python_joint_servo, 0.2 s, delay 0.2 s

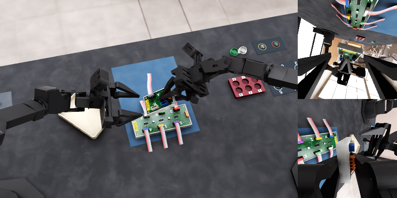R joints 51 16 97 54 41 13, 312 7 156, -5 76 -64, -4 64 76, 16. L joints 37 9 128 107 56 -126, 302 86 143, -3 -97 -24, 98 2 -20, 66. Camera -101 137 959, 45 -9 -89, -12 -99 4
right.servo_j([0.885, 0.273, 1.687, 0.937, 0.710, 0.228])
right.gripper.move(0.016)
left.servo_j([0.646, 0.163, 2.236, 1.872, 0.978, -2.201])
left.gripper.move(0.066)

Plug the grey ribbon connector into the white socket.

right.gripper.move(0.012)
left.servo_j([0.604, 0.163, 1.972, 1.317, 1.037, -1.156])
